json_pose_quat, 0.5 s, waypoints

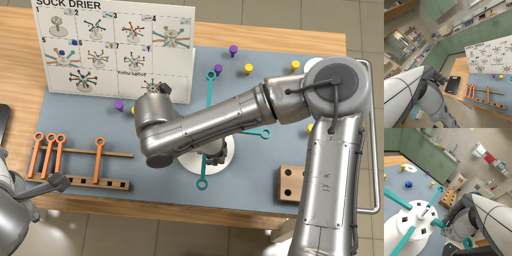R 469 -392 186, -3 3 -100, -73 -68 0, 5, tips 16 38 135, 25 58 136, 6 59 135, -11 60 131. L 559 -49 483, 0 0 -100, -100 0 0, 104, tips 9 10 133, 25 -112 135, 6 -113 135, -11 -113 131. Base. Camera 258 -165 1165, 27 -23 -94, -64 -77 1
{"right": {"position": [0.469, -0.392, 0.186], "rotation": [0.006, -0.916, 0.400, 0.019], "gripper": 0.005, "thumb": [0.016, 0.038, 0.135], "index": [0.025, 0.058, 0.136], "middle": [0.006, 0.059, 0.135], "ring": [-0.011, 0.060, 0.131]}, "left": {"position": [0.559, -0.049, 0.483], "rotation": [0.000, -0.707, 0.707, 0.001], "gripper": 0.104, "thumb": [0.009, 0.010, 0.133], "index": [0.025, -0.112, 0.135], "middle": [0.006, -0.113, 0.135], "ring": [-0.011, -0.113, 0.131]}, "base": [0.000, 0.000, 0.000]}

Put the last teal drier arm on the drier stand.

{"right": {"position": [0.469, -0.391, 0.178], "gripper": 0.000, "thumb": [0.015, 0.057, 0.129], "index": [0.023, 0.047, 0.132], "middle": [0.006, 0.055, 0.133], "ring": [-0.011, 0.059, 0.131]}, "base": [0.000, -0.001, 0.000]}
